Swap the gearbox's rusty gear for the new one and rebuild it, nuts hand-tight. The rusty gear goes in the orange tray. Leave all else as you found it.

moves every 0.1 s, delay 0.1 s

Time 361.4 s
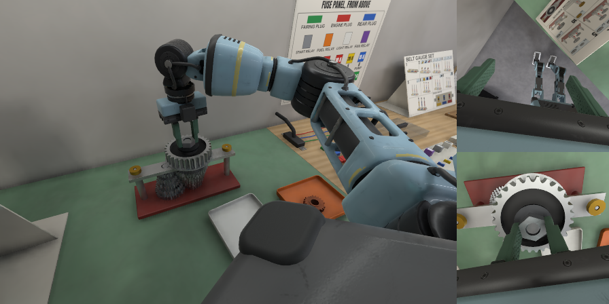C535 R472579370500600501593499536035e547535354 L399525222500600500559500581110e424482150 E446536

R500500500500553501500
R500500500500553501500e501498500
R500500500501553502500
R500500500501553502500
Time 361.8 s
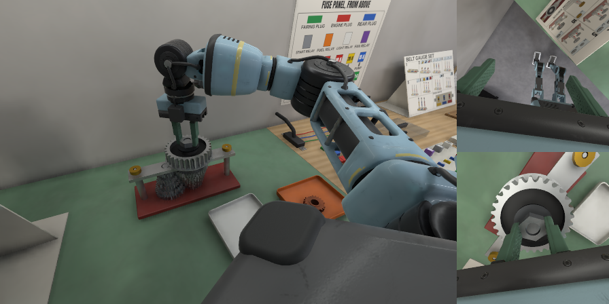C535 R472579370501600501590500457035e547535354 L399525221500600500559500581110e424483150 E446536

R500500500501553501500
R500500500501553501500e503495499
R500500500501553502500
R500500500501553501500
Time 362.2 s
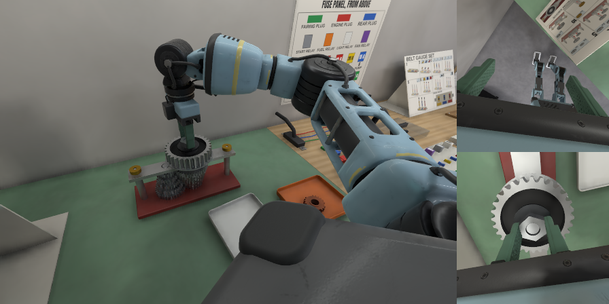C535 R472580370501600500532500405035e547534353 L399526222500600500559500581110e424482150 E446536

R500500500502553501500
R500500500502553501500
R500500500502553501500
R500500500501553501500e502496500
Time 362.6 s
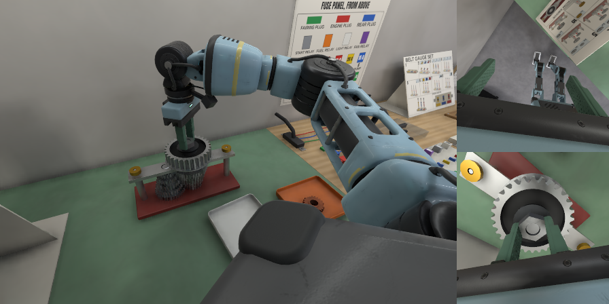C535 R472580370500600500454500411035e547535354 L398526222500600500559500581110e424483150 E446536

R500500500501553501500
R500500500501553501500
R500500500501553501500
R500500500501553500500e501497500
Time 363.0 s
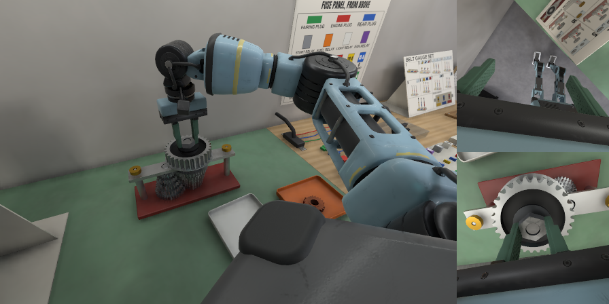C535 R472580370500600500402500481035e547533353 L399526222500600500559500581110e424483150 E446536

R500500500501553500500
R500500500501552501500
R500500500501553500500
R500500500501554500500e501496500
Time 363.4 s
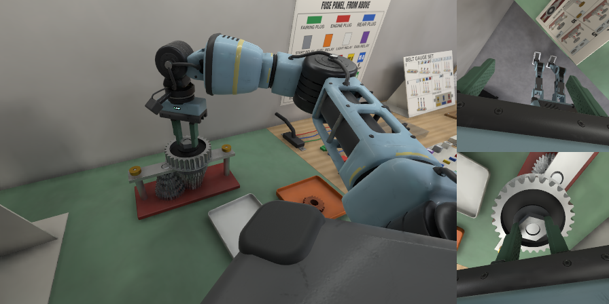C535 R472580370500600500418500558035e547533353 L399526222500600500559500581110e424483150 E446536

R500500500501553501500
R500500500501553500500
R500500500501545500500
R500500500501524500500
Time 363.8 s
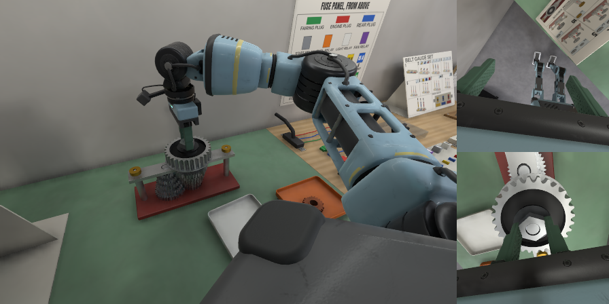C535 R472581370500600500481500598035e547533353 L398526222500600500559500581110e424483150 E446536

hold
hold
R500500500501500500515
hold
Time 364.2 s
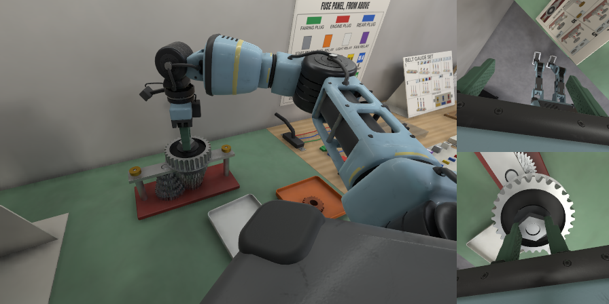C535 R472581370500600500487500599035e547533353 L398526222500600500559500581110e424483150 E446536

hold
hold
R500500500501499500500
R500500500500482500500e501497499 Le500501500
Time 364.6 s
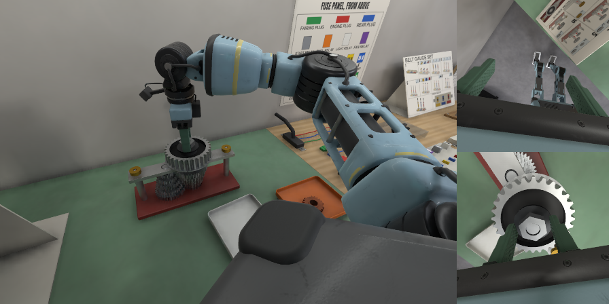C535 R472581370500600501486499599050e547533353 L398526222500600500559500581110e424483150 E446536

R500500500500461500500
R500499500500450499500
R500500500500447499500
R500500500500447499500
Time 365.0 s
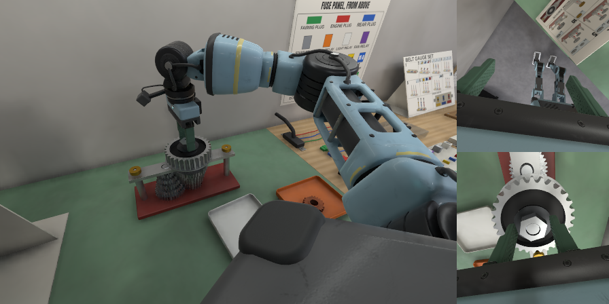C535 R472580370500600501427499568050e547533353 L399526222500600500559500581110e424483150 E446536

R500500501500447500500e501501501
R500500500500447500500
R500500500500447499500
R500500500500447499500
